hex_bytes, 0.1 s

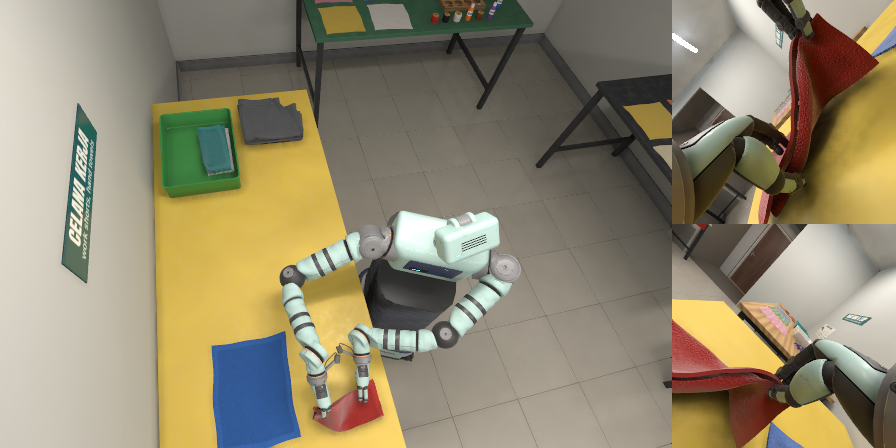R 91 1411 112, 8 94 -33, 20 -34 -92, 3, tips 13 29 105, 18 44 106, 3 45 105. L 222 1508 174, 6 88 -48, -10 48 87, 38, tips 13 -14 104, 18 -65 105, 3 -65 105. Base. Camera 1532, 8 87 49, 100 -9 0

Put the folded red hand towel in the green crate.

800800800800800800FFF8008008008008008008008008008017F480880080080087C800800800800800800800800800800800800
